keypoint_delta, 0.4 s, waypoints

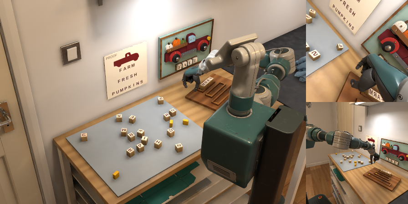R 190 1132 1636, -1 100 2, -81 -2 59, 23, tips 15 21 124, 15 73 125, 6 44 74, -10 40 66, -22 39 59. Base. Camera 1220, 0 60 80, 100 0 0

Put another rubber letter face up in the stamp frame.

R391500379500499504505500495t500500500i500500500m500500500r500500500l501499500
